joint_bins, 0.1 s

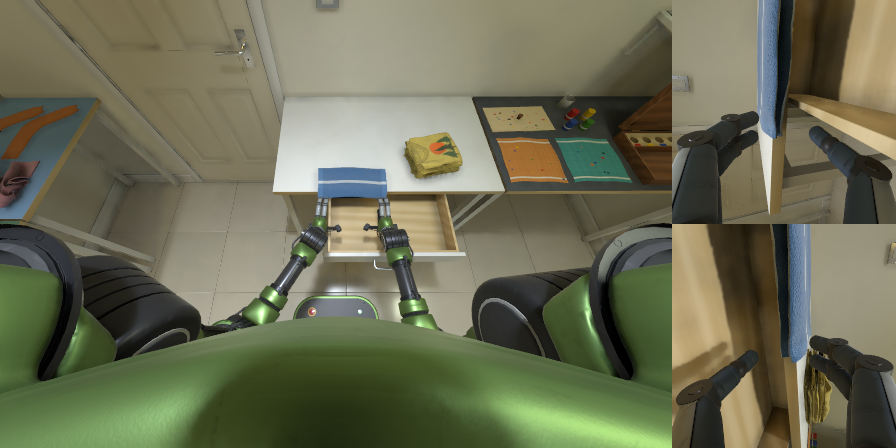R joints -6 -17 99 -4 -47 6, 538 -186 780, 97 3 -26, 26 1 97, 55, tips 0 -37 146, 12 36 146, -12 35 147. L joints -30 -11 94 -16 -51 29, 536 49 781, 96 -12 -26, -26 3 -97, 55, tips 0 37 145, 12 -35 147, -12 -36 147. Torso joints 619. Base. Head 0 66. Camera 91 0 1602, 41 0 -91, 0 -100 0

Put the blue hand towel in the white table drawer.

128 130 126 128 128 128 113 128 128 128 128 128 128 128 128 128 129 129 127 129 128 127 112 128 128 128 128 128 128 128 128 128 128 128 128 128 128 128
